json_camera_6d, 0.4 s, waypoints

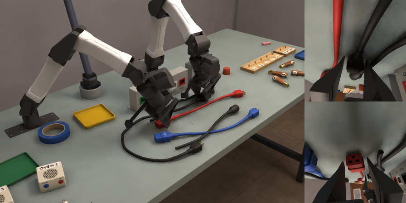R 37 80 1271, 49 53 70, -61 -37 70, 52. L 211 -18 1432, 36 63 69, -67 -34 66, 47. Camera 713, -3 -87 -49
{"right": {"position": [0.037, 0.080, 1.271], "rotation": [-0.627, 0.766, -0.140, -0.607, -0.369, 0.704], "gripper": 0.052}, "left": {"position": [0.211, -0.018, 1.432], "rotation": [-0.653, 0.696, -0.298, -0.667, -0.344, 0.660], "gripper": 0.047}}

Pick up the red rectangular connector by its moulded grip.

{"right": {"position": [0.037, 0.080, 1.270], "rotation": [-0.624, 0.770, -0.136, -0.613, -0.374, 0.695], "gripper": 0.024}, "left": {"position": [0.211, -0.017, 1.432], "rotation": [-0.652, 0.703, -0.285, -0.666, -0.350, 0.659], "gripper": 0.024}}
